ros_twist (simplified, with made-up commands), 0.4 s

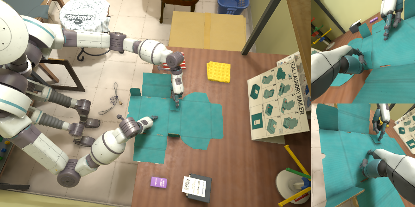R 696 -130 773, -13 -14 -98, 69 70 -19, 0, tips 44 96 117, 36 172 126, 8 50 80. L 877 125 780, 2 -5 -100, -40 92 -5, 0, tips 44 -96 117, 40 -136 149, 8 -50 80. Base. Camera 849 -447 1881, -8 41 -91, 99 12 -3

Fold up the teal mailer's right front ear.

right_twist: {linear: {x: 0.000, y: 0.000, z: 0.000}, angular: {x: 0.00, y: 0.00, z: 0.00}}
right_gripper: {position: 0.000}
right_thumb: {thumb_x: 0.000, thumb_y: 0.000, thumb_z: 0.000}
right_index: {index_x: 0.003, index_y: 0.023, index_z: -0.026}
right_middle: {middle_x: 0.000, middle_y: 0.000, middle_z: 0.000}
left_twist: {linear: {x: -0.002, y: 0.023, z: 0.048}, angular: {x: -0.06, y: -0.02, z: -0.01}}
left_gripper: {position: 0.000}
left_thumb: {thumb_x: 0.000, thumb_y: 0.000, thumb_z: 0.000}
left_index: {index_x: 0.000, index_y: 0.002, index_z: 0.002}
left_middle: {middle_x: 0.000, middle_y: 0.000, middle_z: 0.000}
cmd_vel: {linear: {x: -0.001, y: 0.000}, angular: {z: -0.002}}
